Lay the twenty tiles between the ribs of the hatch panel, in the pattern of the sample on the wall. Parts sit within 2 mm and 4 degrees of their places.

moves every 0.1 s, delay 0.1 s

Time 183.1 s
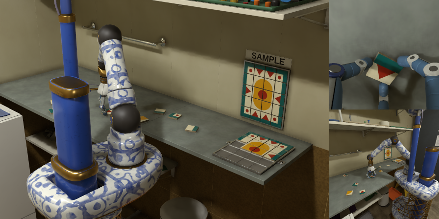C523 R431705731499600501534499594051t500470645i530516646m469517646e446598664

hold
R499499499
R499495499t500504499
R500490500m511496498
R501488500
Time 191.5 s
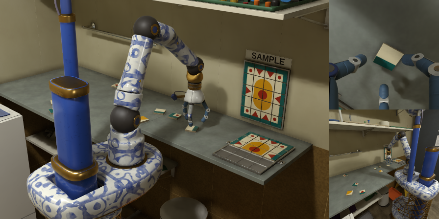C523 R532695685500600499533500594068t500458646i536521646m464521646e482585642

hold
hold
hold
R500508499501501500500
R500517498502501500500
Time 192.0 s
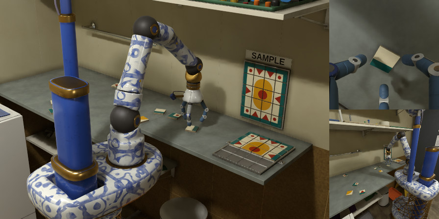C523 R531696686500600500533500594068t500458646i536521646m464521646e483586642

R500520499
R500517500
R500513500
R500509499
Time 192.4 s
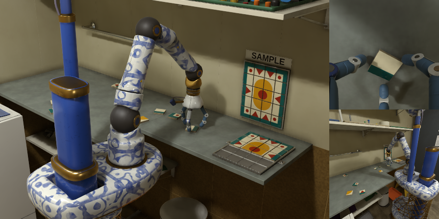C523 R531704685500600501534499594068t500458646i536521646m464521646e485588645

hold
hold
Ri500500501m500500501
Rt500502501i498499501m502499501
Rt500508501i493496501m507496501
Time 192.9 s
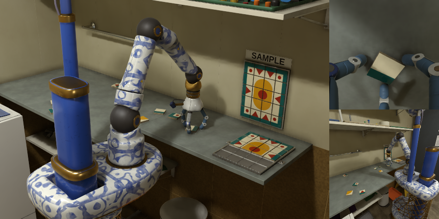C523 R531705685500600502534498594067t500459646i536521646m464521646e485588645

R499502500t500512500i490494500m510494500
Rt500513500i489494500m511494500
Rt500513500i489493500m511494500
Rt500501499i496498499m504498499
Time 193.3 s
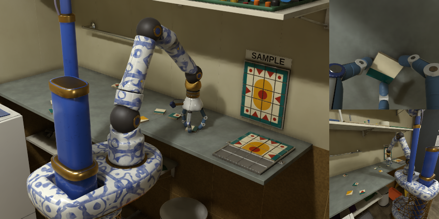C523 R531704685500600502534498594052t500470648i531518648m468517648e485588645

Rt500502497i491495496m509496496
Rt500504496i489494495m511494495
Rt500505498
Rm510496498
